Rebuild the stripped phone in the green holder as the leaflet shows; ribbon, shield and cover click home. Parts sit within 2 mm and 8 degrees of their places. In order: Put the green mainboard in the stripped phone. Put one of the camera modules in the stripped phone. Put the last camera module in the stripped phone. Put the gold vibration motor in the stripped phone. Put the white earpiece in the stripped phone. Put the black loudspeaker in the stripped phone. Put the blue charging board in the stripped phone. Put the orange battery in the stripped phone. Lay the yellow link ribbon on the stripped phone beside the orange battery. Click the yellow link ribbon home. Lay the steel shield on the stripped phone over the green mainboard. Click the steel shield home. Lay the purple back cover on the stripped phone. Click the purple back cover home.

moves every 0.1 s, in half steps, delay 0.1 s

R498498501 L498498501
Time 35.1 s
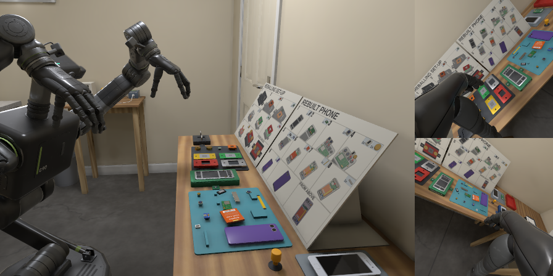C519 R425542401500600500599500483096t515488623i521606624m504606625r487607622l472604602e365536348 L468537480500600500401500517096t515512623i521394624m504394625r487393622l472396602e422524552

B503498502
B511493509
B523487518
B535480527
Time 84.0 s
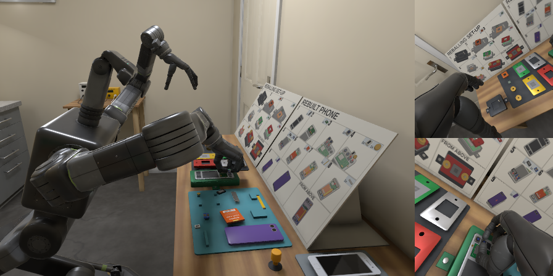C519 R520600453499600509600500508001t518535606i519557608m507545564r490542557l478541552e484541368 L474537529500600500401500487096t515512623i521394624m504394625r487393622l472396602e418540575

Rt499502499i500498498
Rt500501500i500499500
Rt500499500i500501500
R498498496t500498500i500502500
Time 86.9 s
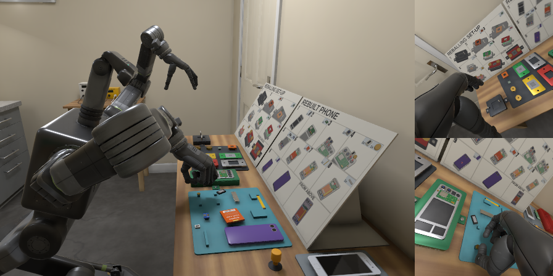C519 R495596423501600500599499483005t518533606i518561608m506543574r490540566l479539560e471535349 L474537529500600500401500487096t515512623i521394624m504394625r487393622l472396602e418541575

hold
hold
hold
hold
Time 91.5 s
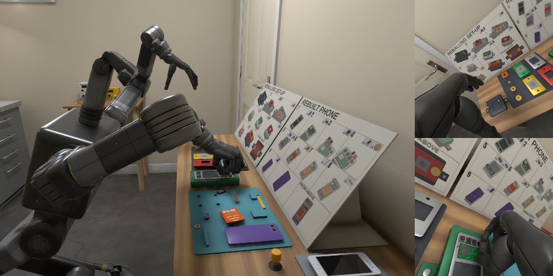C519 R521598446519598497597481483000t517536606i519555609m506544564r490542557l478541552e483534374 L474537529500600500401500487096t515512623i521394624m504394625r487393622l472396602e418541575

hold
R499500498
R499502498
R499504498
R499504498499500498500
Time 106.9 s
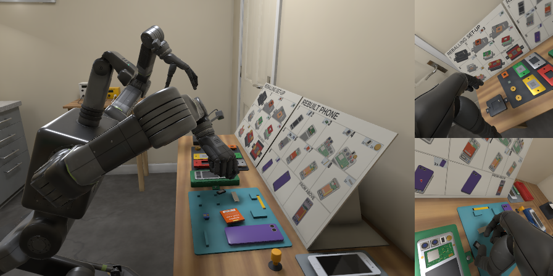C519 R512593431501600500569500428008t518530606i518564608m506543574r490539565l479539559e480531373 L474537529500600500401500487096t515512623i521394624m504394625r487393622l472396602e418541575

R491540484500520500500
R496530493501508502500
R499514498
R499504498
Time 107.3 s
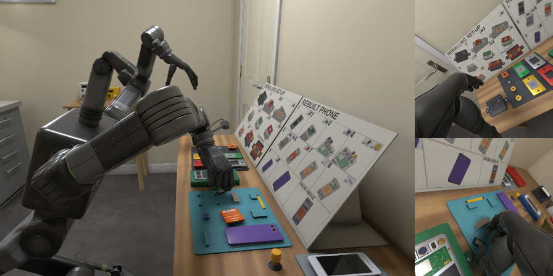C519 R511601429500600500559500419008t518530606i518564608m506543574r490540566l479539559e481530375 L474537529500600500401500487096t515512623i521394624m504394625r487393622l472396602e418541575

hold
hold
hold
R499502498
R497506499
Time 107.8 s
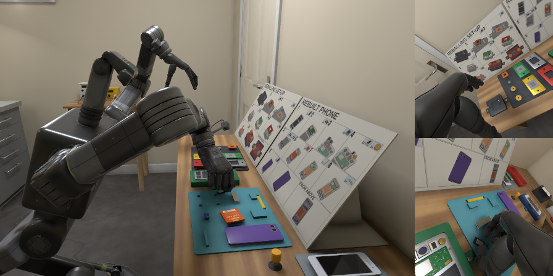C519 R511601429500600500559500419008t518530606i518564608m506543574r490540566l479539559e481531375 L474537529500600500401500487096t515512623i521394624m504394625r487393622l472396602e418541575

R497510499
R497510499
R499508498
R499506498
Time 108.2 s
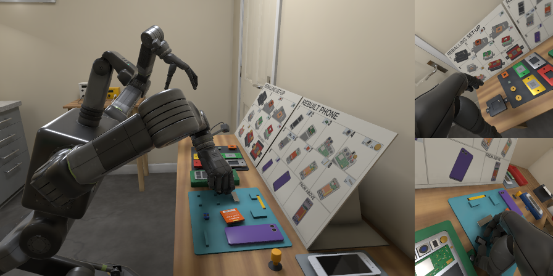C519 R511603429500600500559500419008t518530606i518564608m506543574r490540566l479539559e482532375 L474537529500600500401500487096t515512623i521394624m504394625r487393622l472396602e418541575

R499504498
hold
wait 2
Rt500505500i501495500
hold
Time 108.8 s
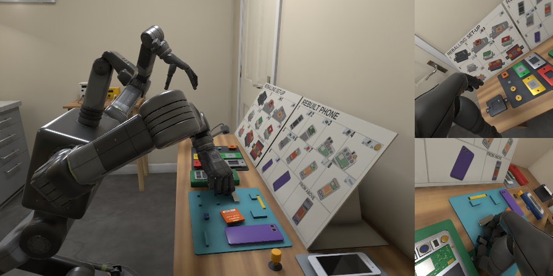C519 R511604429500600500559500419008t518530606i518564608m506543574r490540566l479539559e482532376 L474537529500600500401500487096t515512623i521394624m504394625r487393622l472396602e418541575

Ri501495500
Ri500495500
Rt500498500i500498499
Rt500501498i500496497m500500498r500500498l500500498
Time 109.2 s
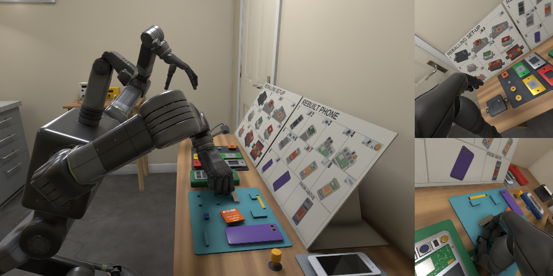C519 R511604429500600500559500419002t518534607i518559609m506543574r490540566l479539559e482532376 L474537529500600500401500487096t515512623i521394624m504394625r487393622l472396602e418541575

Rm500500497r500500497
Rt501504498i501497499m500500497l501500497
Rt500504498m500500497r500500497
Ri501496499m500500497r500500497l501501497
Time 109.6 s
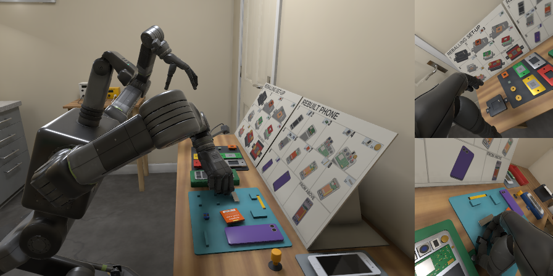C519 R511604429500600500559500419003t518533606i518558607m506543571r490540563l479539557e482532376 L474537529500600500401500487096t515512623i521394624m504394625r487393622l472396602e418541575

Rm500500497
R499496498m500500497r500500497l500500498
R499486498m500500497r500501498l500500498
R497470499499498498500
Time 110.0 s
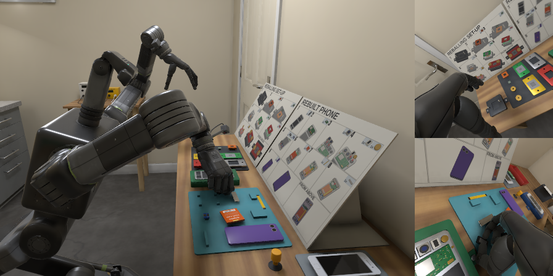C519 R511604429500600500559500419002t518534606i519558608m506543568r490540560l479540555e482532376 L474537529500600500401500487096t515512623i521394624m504394625r487393622l472396602e418541575

R492450507499488498500
R485438518497476499500m500501498r499501499l500501499
R473452533493458499500
R464472547491442496500e486476517
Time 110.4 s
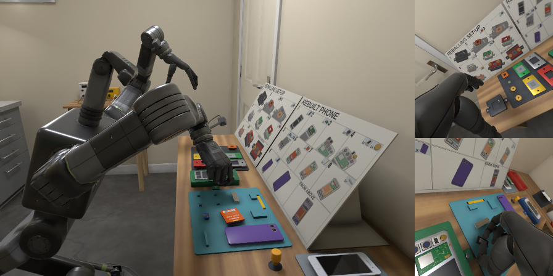C519 R510596430500600499565499424002t517534606i519558608m507544566r490541559l479540553e480529375 L474537529500600500401500487096t515512623i521394624m504394625r487393622l472396602e418541575

R459490554490434494500i500495498r500501499e492482518
R459496554490432494500e494486515
R458498553492432493500
R458500553493434492500
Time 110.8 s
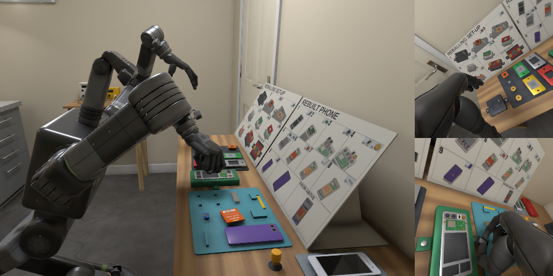C519 R503592440505600493590492458003t518534606i518558609m507544564r490542558l479541552e477525378 L474537529500600500401500487096t515512623i521394624m504394625r487393622l472396602e418540575

R463506545496442493500
R468516538497452495500
R480524522498468496500
R490526510499484498500
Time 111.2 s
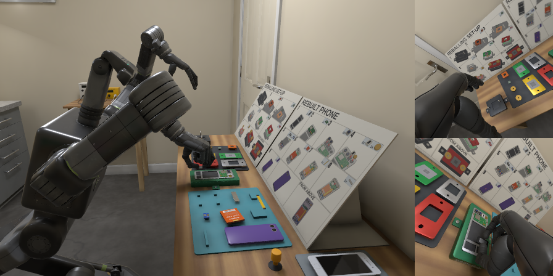C519 R496594450513599493599487498003t518534606i518558609m507544564r490542558l479541552e478525379 L474537529500600500401500487096t515512623i521394624m504394625r487393622l472396602e418540575

hold
R497506499
R498498496
hold
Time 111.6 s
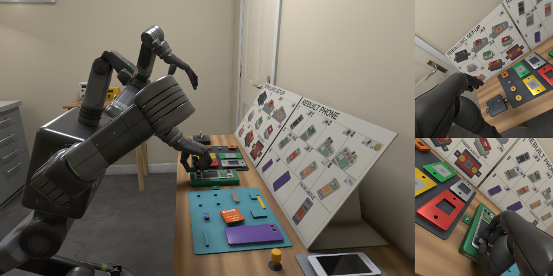C519 R494598452514599493599486506003t518534606i518558609m507544564r490542558l479541552e479526381 L474537529500600500401500487096t515512623i521394624m504394625r487393622l472396602e418540575

hold
hold
hold
R499500498503498496500
R499502498503498494500
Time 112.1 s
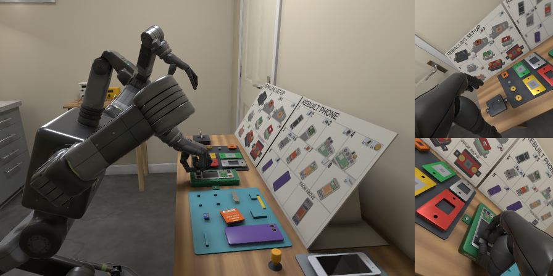C519 R494598451514599493599486506003t518534606i518558609m507544564r490542558l479541552e479526380 L474537529500600500401500487096t515512623i521394624m504394625r487393622l472396602e418540575

R497506499503498494500
R497506499
R497504499
R497500499501500502500
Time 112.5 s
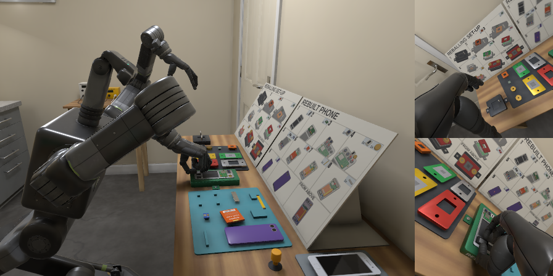C519 R494599452518598495598483507003t517534606i518558609m507544564r490542558l479541552e480527381 L474537529500600500401500487096t515512623i521394624m504394625r487393622l472396602e418540575

R496498502502500504500
R496498502503500510500t500503499i501495497l500501500
R499500498505498522500
R501502497509498529500e503518460
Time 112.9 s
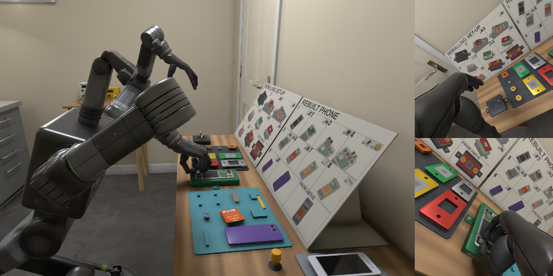C519 R494599452513599496599487506003t517534606i518558609m507544564r490542558l478541552e480527380 L474537529500600500401500487096t515512623i521394624m504394625r487393622l472396602e418540575

R501500497508500523500
hold
hold
hold
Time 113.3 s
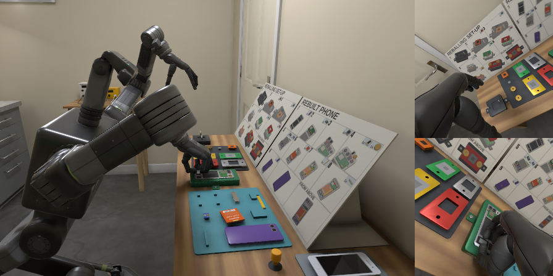C519 R494600452500600500600500506003t517533607i518558608m507544564r490542558l478542552e480530375 L474537529500600500401500487096t515512623i521394624m504394625r487393622l472396602e418541575

hold
Rt500502499i500498499
Rt500499500i500499500
Ri500501500
Rt500498500i500502500
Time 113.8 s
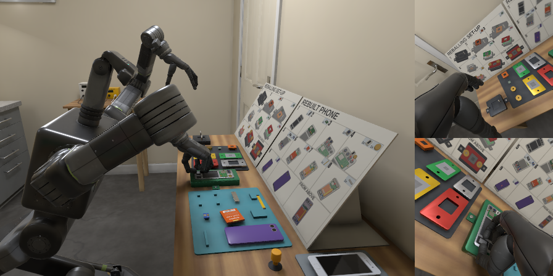C519 R494600452500600500600500506003t517533606i518558608m507544564r490542558l478542552e480530375 L474537529500600500401500487096t515512623i521394624m504394625r487393622l472396602e418541575

Rt500497500i500503500
Rt500497500i499503500
Rt500499500
hold
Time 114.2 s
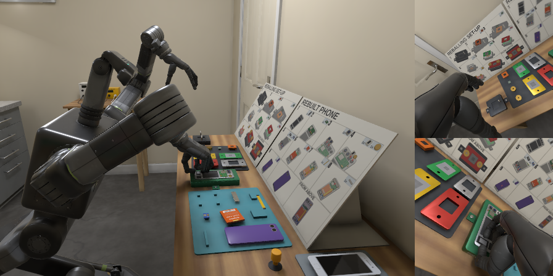C519 R494600452500600500600500507008t517530606i518561608m507544564r490542558l478542552e480530375 L474537529500600500401500487096t515512623i521394624m504394625r487393622l472396602e418541575

Ri500501500
R499496498i500501500
R498488496
R500476496i500502500m500500502r500500501l500499501
R501468481i500501500m500499505r500500503l501498503
R503464460500498500500m500500506r500499504l500499502
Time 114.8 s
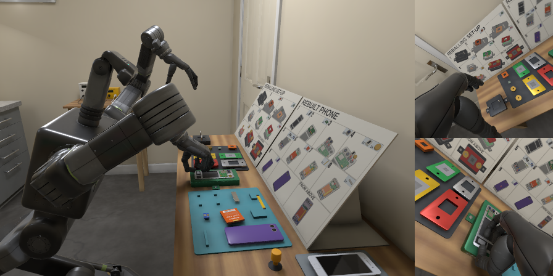C519 R494598452500600500600500506008t517531606i518563608m507544565r490542558l478541552e480529374 L474537529500600500401500487096t515512623i521394624m504394625r487393622l472396602e418541575

R506470431m500500506r500499504l501498503
R507484405500498500500m500500505r500500503l501498503
R509494392500496500500r500500503
R509498388m500500502l500500502e446540384
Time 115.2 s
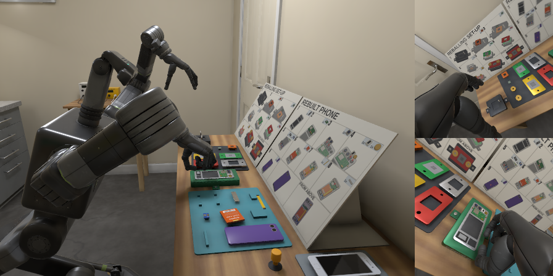C519 R495593440500600500600500508008t517531606i518563608m507544572r490541562l479539556e475531360 L474537529500600500401500487096t515512623i521394624m504394625r487393622l472396602e418540575

R509498390r500500502e438544390
R509498390498498501500l500500501e430552392
R511500391498496501500m500500501r500499501l500500501e427564403
R511498391500496500500r500499501e423578410
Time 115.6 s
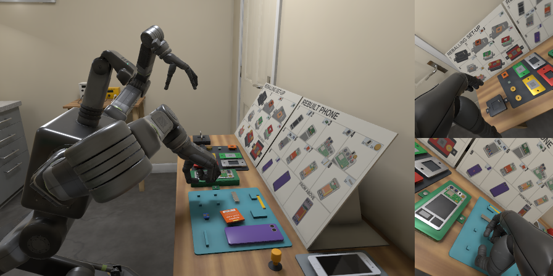C519 R498592418500600500600500510008t517530606i518563608m507544574r490541565l479539558e463540336 L474537529500600500401500487096t515512623i521394624m504394625r487393622l472396602e418541575

R510506401l500501501e433582427
R506518415500498500500
R502530442
R501532472
